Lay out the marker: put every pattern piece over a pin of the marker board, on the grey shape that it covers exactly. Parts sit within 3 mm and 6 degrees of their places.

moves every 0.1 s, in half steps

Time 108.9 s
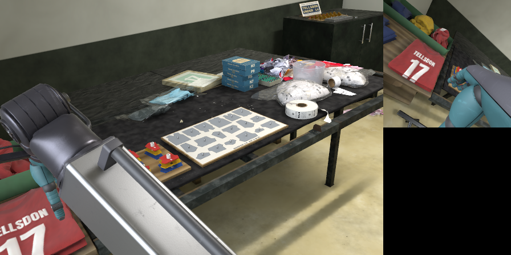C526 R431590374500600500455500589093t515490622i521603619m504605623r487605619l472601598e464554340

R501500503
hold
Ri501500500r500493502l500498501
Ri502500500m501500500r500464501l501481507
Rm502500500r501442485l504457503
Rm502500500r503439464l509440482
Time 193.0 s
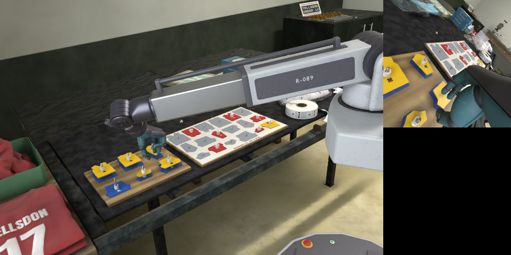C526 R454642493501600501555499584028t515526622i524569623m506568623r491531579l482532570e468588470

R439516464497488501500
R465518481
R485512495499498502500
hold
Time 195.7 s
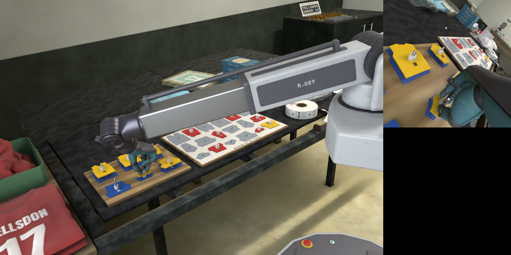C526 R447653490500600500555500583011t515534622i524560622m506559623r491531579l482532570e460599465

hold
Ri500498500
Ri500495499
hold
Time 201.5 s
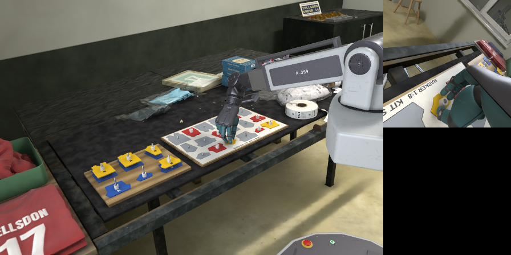C526 R529658541500600500445500416024t516528621i524566622m506568622r492530572l482531563e556600548

R499484502t499490502i500504501r500502506l501500505
R494468499t500497501m500500501r500501504l500501506
R476460486t500503500m500497500
R453462473t500505499r500500502l500501502
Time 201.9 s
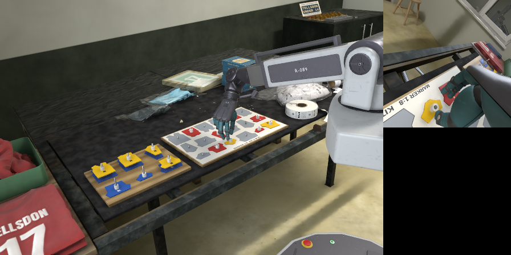C526 R525651539500600500445500416031t515524622i524569623m506570623r492531577l482532569e554595547

R427466458m500498500l500501502
R408472447500498500500
R398478440t500501500
R394480438
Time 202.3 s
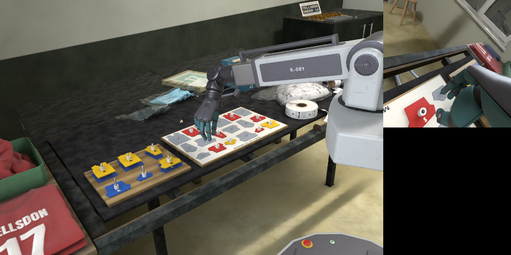C526 R508646529501600501446501416028t515526622i524569623m506569623r492531578l482532570e538590538

R392480438497498501500
R392484438
R394488438499498502500
R396492439
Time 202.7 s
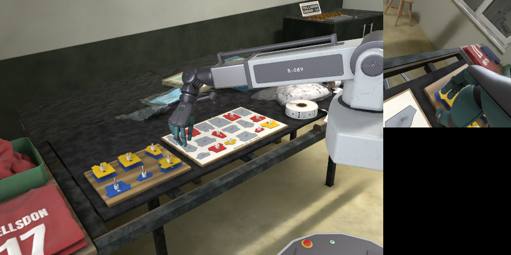C526 R483642513501600500448501415027t515527622i524569623m506569623r492531578l482532570e518587528

R408502447
R425512458
R451516472
R475516488
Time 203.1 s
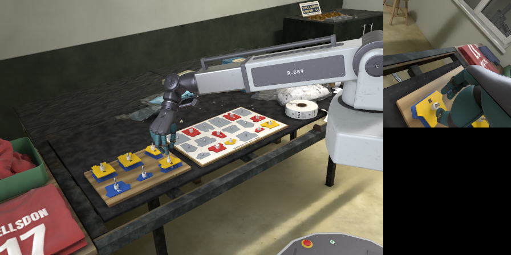C526 R469644505501600500448501415027t515527622i524569623m506569623r492531578l482532570e503589521

R489510495499498502500
R497504501
hold
hold
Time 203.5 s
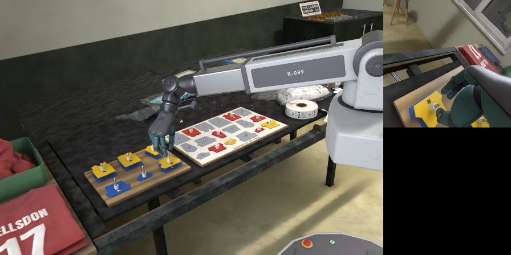C526 R468645505500600500449500414027t515527622i524569623m506569623r492531578l482532570e502590521

R499500502
hold
hold
R500500504
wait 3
R502508501t500503500i499494500m500496500
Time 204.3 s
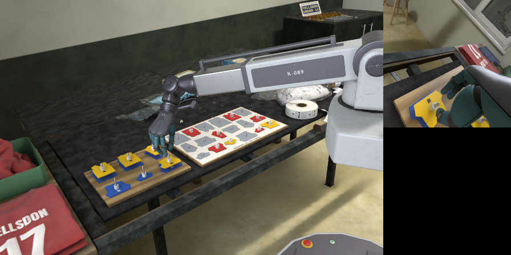C526 R468645505500600500449500414027t515527622i524569623m506569623r492531578l482532570e502590521

R503518504t500504500i499493499m500494499
R503530504t500504500i500493499m500494500
R503536504500502500500t500504500i500495499m500495500
R503530504t500504500m500496500
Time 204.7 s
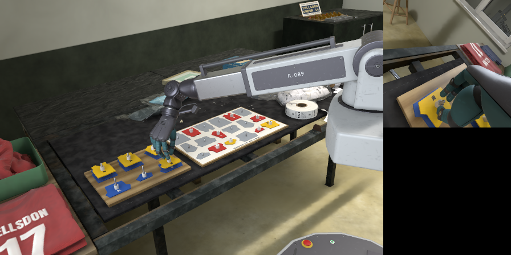C526 R469651505500600500448500415016t515531622i524561622m506562623r492531578l482532570e502595521

R501518503t500504500m500495500
R499510502t500504500m500495500
Rt500504500i500504501m500495500
Rt500504500m501500500
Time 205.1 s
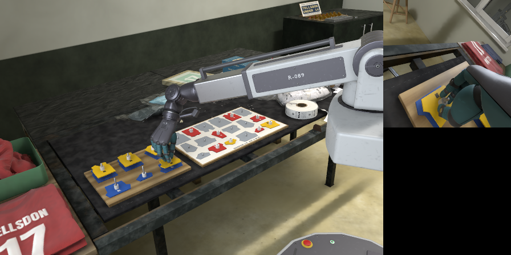C526 R469653505500600500448500415009t515535622i524560622m506558623r492531578l482532570e502598522

Rt500503499i500502500m500498499
Rt500506498i500498500m500496498r500499496l501499497
R500502500t500505498l501499496
Rt500506498i499497500m500494498r500499496
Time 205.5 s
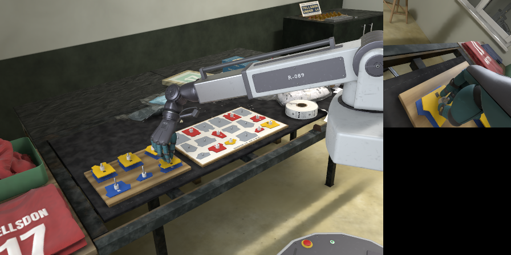C526 R469653505500600500448500415008t516537622i524562623m506557623r492530576l482531568e502598522

Rr500499496l501499496
R499498502t500505498r500499496l501499496
R501484503i500499500r500499496l501500497
R501468503m499496498r500500497
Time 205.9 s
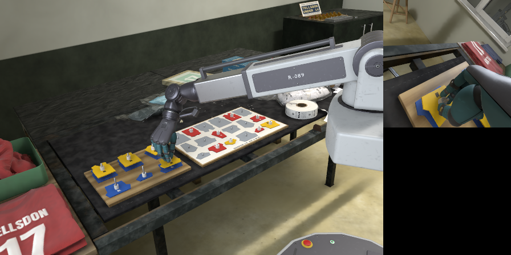C526 R469652505500600500448500415007t516537622i523561623m507557623r492529572l483530563e502596522

R499450502r500500497
R500442504500502500500
R507456519500522500500
R515476538498544499500
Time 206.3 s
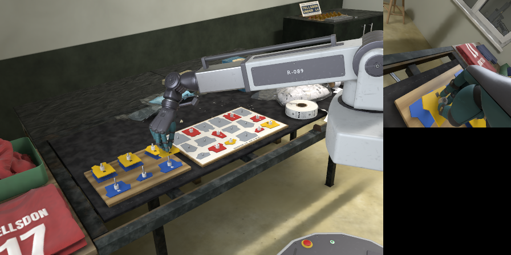C526 R469642507500600501442500418007t516537622i523561623m506556623r492529570l483531562e505588522

R522490557498564499500t499504499
R526496570500580500500
R532500577502586501500t499506498m500495498r500500497l501500500
R537502580502588501500t499507497i500498499l501500499
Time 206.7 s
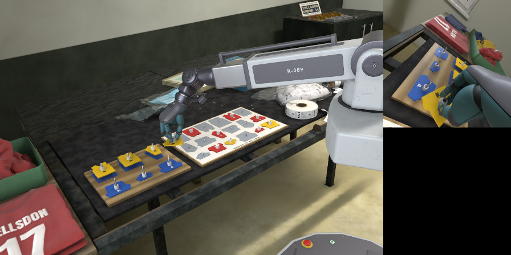C526 R474640519500600499411500454007t516536622i523561623m506556623r492529570l483531562e520586524

R542506580502588501500r500500497l500500498
R545508577503588499500t499507498r499500497
R552510576501588498500i500498500m500494498r499500497
R558510574503586499500
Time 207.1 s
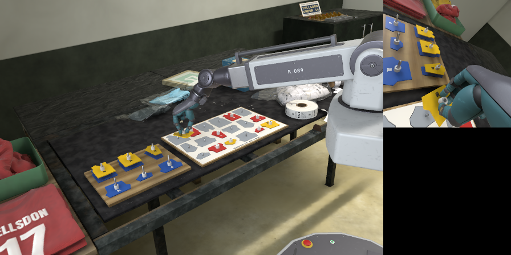C526 R485642537500600499403501525007t515537622i524561622m506557623r492529567l483531560e533587522

R564512570503586499500
R567512568503588499500
R571512565503588499500
R577512561503588499500
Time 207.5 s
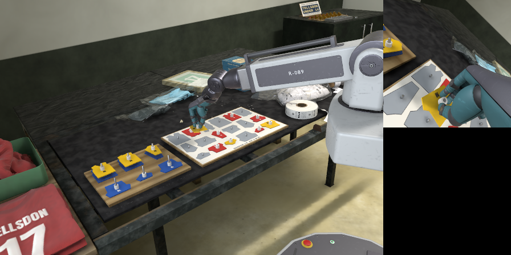C526 R499644552499600499438500579007t515537622i524560622m506556623r492529567l483531559e540588520

R582512557502588496500
R584512551502586496500
R586512548502586496500
R588512544502586496500
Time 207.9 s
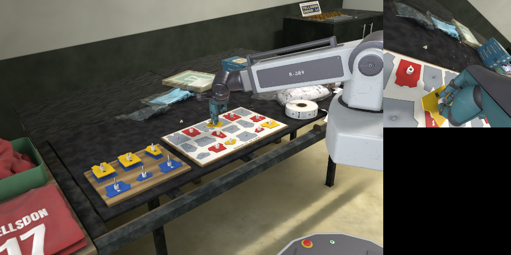C526 R515646562499600499490501599007t515537622i524560622m506556623r492529567l483531559e542590522

R578514537502578496500
R564518528502566496500
R546520520500546496500
R527518513499526497500
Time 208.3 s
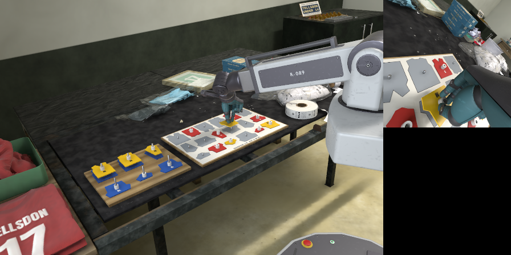C526 R531649569499600500542500591007t515537622i524560622m506556623r492529567l483531559e542593528

R511510505499512497500
Rt500504499i499500500m500495498l501500501
R499500502r500501500l501500502
Rt500505498
